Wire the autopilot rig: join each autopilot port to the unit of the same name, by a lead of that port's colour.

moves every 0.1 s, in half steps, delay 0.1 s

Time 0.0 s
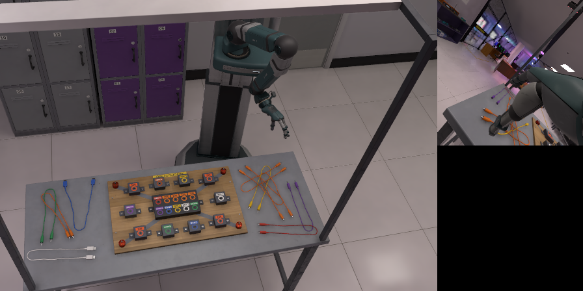C551 R611923621529588462546452425096t515488623i521606624m504606625e596807636

hold
Rm500498500
Ri498500500m500481499
Ri496500500m500456485
Ri495500500m501444462
Rm502457456
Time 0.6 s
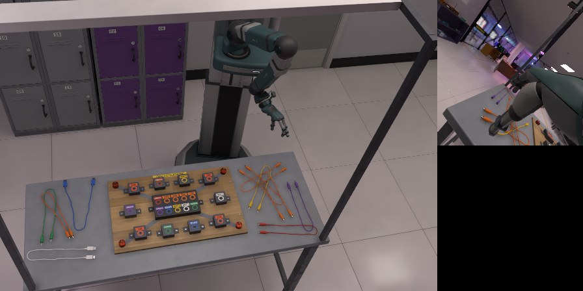C551 R611923621529588462546452425087t515488623i519605624m504574618e596807636

Ri498500500m502481468
hold
Rm501498493
Rt500501500i499499500m500500495
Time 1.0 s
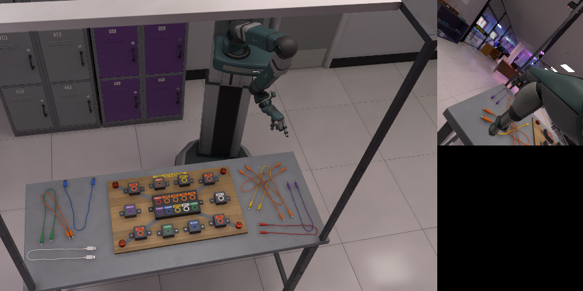C551 R611923621529588462546452425072t515488623i516605624m506544579e596807636

R497500494500502500500t500511501i499489501
R490500482503506499500t500514501
R478500462506514497500t500515501i500485501
R467498441507520495500t500513500i500487500
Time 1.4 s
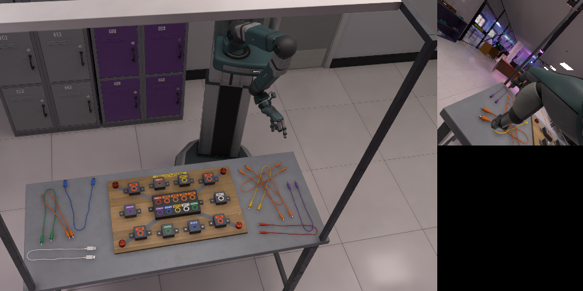C551 R610923619528588462544453423055t515499624i515595625m506544575e595807636

R461498428507524495500t500513500i500487500
R458498425507524495500t500513500i500489500
R463500437507520495500t500512500i500488500
R472500456505514496500t500510500i500495500
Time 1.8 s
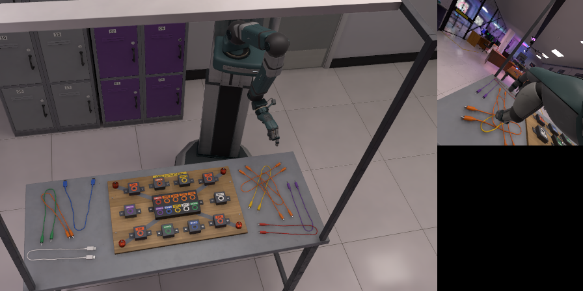C551 R602923604525589463528456415032t515514624i515579625m506544575e585802633

R484500477503508499500t500502500i500495500
R493498489t500502500i500497500
Rt500499500i500498500
Rt500510498i501489498m500500498
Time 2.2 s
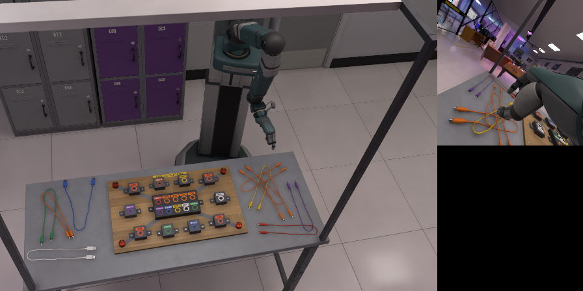C551 R599923600524590463524458412023t515520624i515573625m506544574e581801632

Rt500501500i500499500m500499500
Rt501510498i501490498m500500499 B504500500
Rt500497501i500504501m500500501 B514500500
B522500500
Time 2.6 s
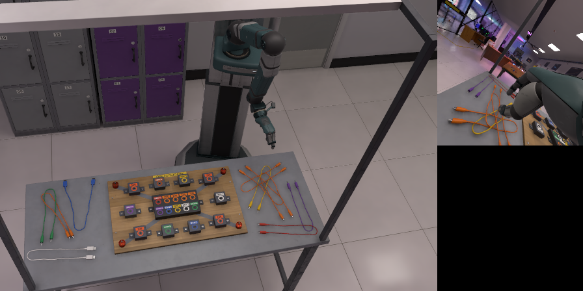C551 R599923599524590463524457413013t516526623i516566624m506543574e581801631

Ri499506501 B521500500
Rt500498500i499502500 B513500500
B514500500
B527500500
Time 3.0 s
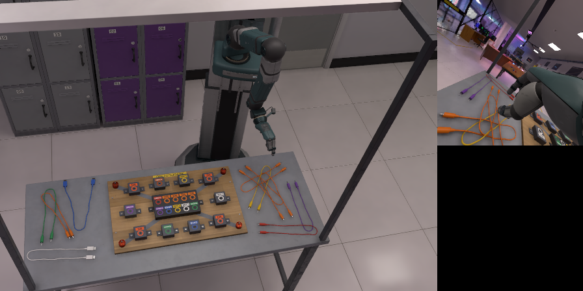C551 R599923591524590463524458412020t515522624i515571625m506543574e580801624

B541500500
B547500500
B544500500
B531500500
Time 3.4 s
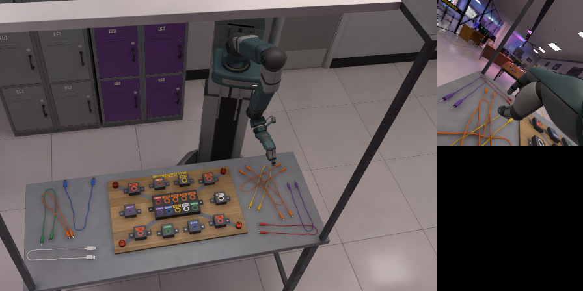C551 R598923574524590463524458412020t515522624i515571625m506543574e580801609

B515500500
B510500500
B517500500
B522500500
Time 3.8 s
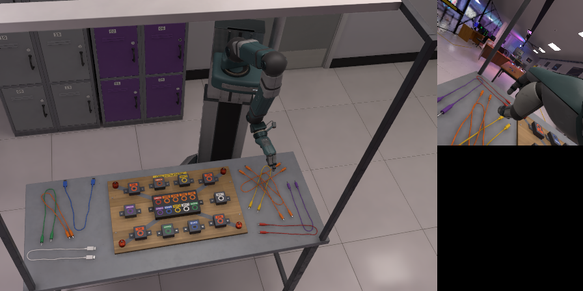C551 R598922568524590463524457413020t515522624i515571625m506543574e579801600

B516500499
hold
hold
hold
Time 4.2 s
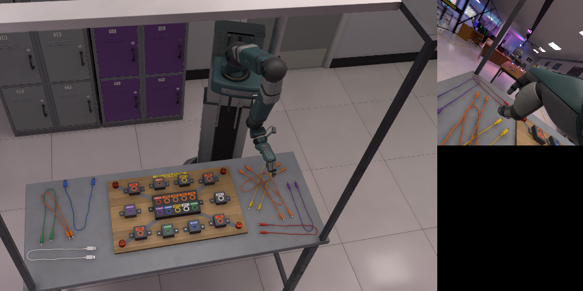C551 R598923561524590463523458412020t515522624i515571625m506543574e579801593

R499502497
hold
hold
hold
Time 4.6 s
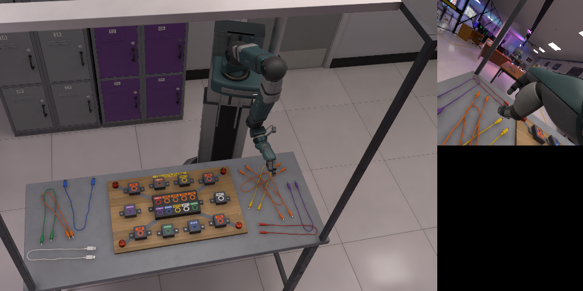C551 R597923561524590463523458412020t515522624i515571625m506543574e579801594

hold
hold
R486500496501504498500
R467500492501510498500
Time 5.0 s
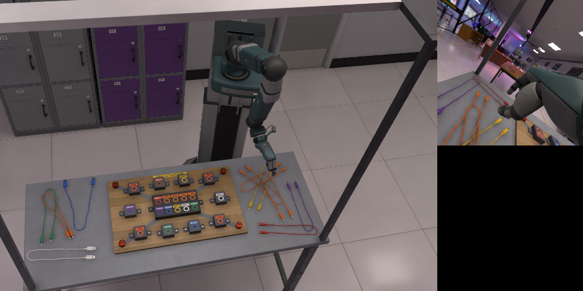C551 R597923561524590463523458412020t515522624i515571625m506543574e579801594

R439500485504518498500
R416500477506526494500
R400500476507532492500
R394500480506534494500
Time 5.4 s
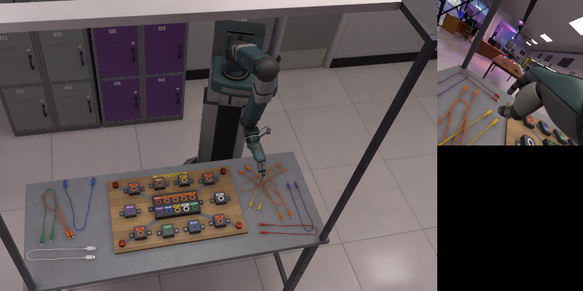C551 R584923558522590462508460409020t515522624i515571625m506543574e571800591

R391500485506534494500
R389500491506534494500
R387500499506534494500
R388500506504536493500
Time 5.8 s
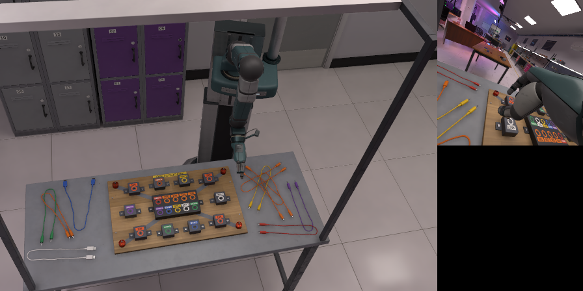C551 R562923555517591462484464408020t515522624i515571625m506543574e556799589

R388500509504536493500
R387500511504536493500
R387500511504534493500
R389500512504534493500
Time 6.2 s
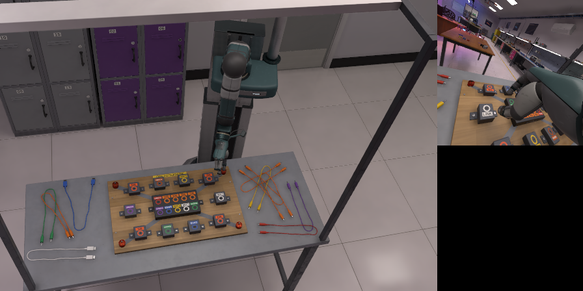C551 R539923557513591461459469414020t515522624i515571625m506543574e540798591

R389502512502534492500
R389502512502534492500
R387500511502534492500
R387500511501532494500
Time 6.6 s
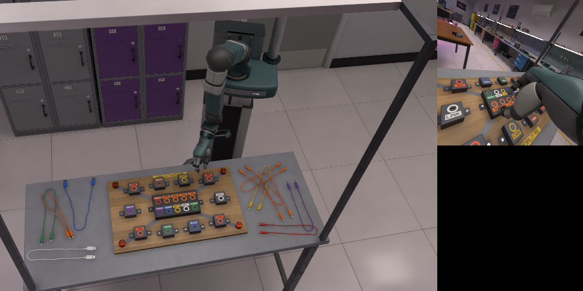C551 R516924559509591460437474427020t515522624i515571625m506543574e526796595

R387500511501532494500
R388500509502530492500
R389500507501530491500
R388500506500528493500
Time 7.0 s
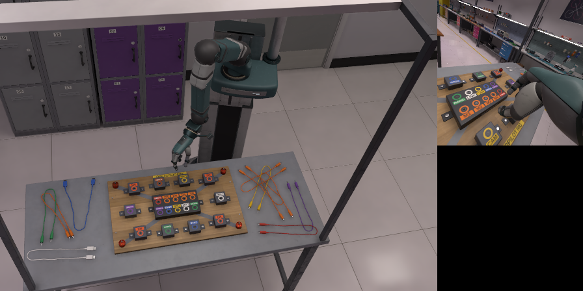C551 R493924560505591459421479442020t515522624i515571625m506543574e514795602

R388500506500526493500
R389500504500526493500
R389500504500524493500
R387500503500524493500
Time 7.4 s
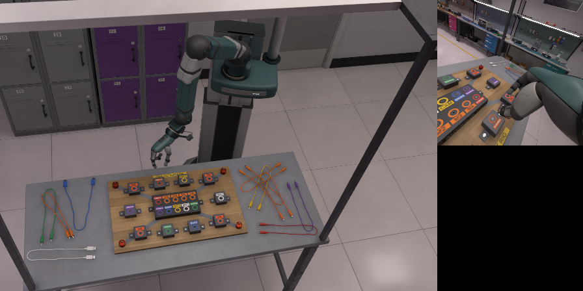C551 R470924560503591458410484459020t515522624i515571625m506543574e505795609

R387500503498522492500
R390500503497522494500
R389500504497520494500
R389500504500520493500
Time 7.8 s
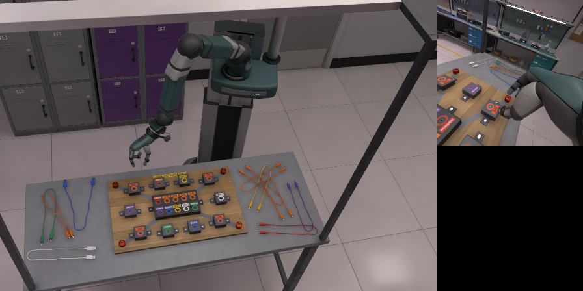C551 R447924560501590456404489474020t515522624i515571625m506543574e497798613

R389500504498520492500
R389500504497518494500
R391502504497518494500
R391500504497516494500
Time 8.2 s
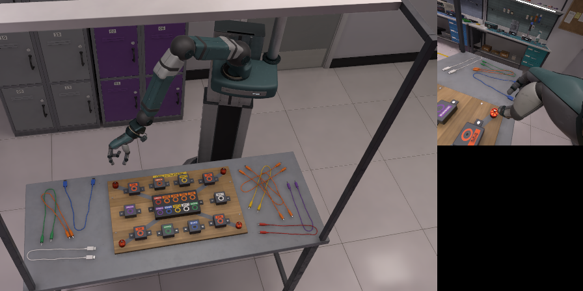C551 R424924560500589455401494488020t515522624i515571625m506543574e490804617

R393500505497516494500
R400500504497514494500
R424500504498510496500
R451500504498506499500
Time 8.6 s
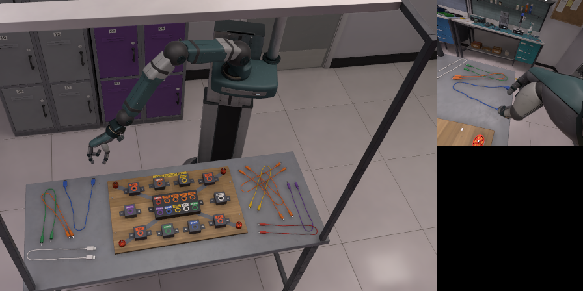C551 R403924559500589454400500499020t515522624i515571625m506543574e483814619

R477498503498504499500
hold
hold
hold
R500502500
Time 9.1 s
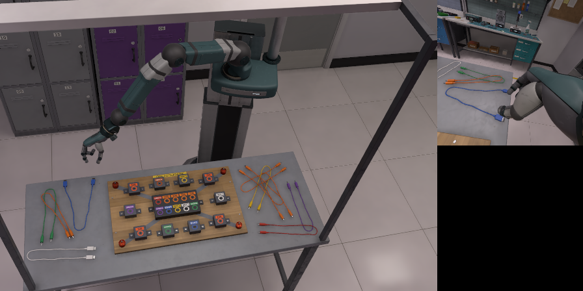C551 R399924560500588453400500501020t515522624i515571625m506543574e481817620

R500508500e500508500
R500520500e500522500
R500536500e500536500
R500548500e498546499
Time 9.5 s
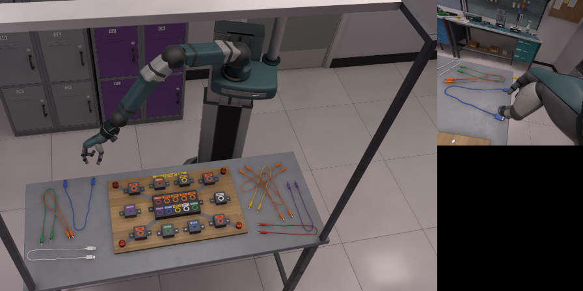C551 R399927560500588453400500501020t515522624i515571625m506543574e481820620

R500552500e498548499
R500546500e498546499
R500540500e500542500
R500542500e500542500
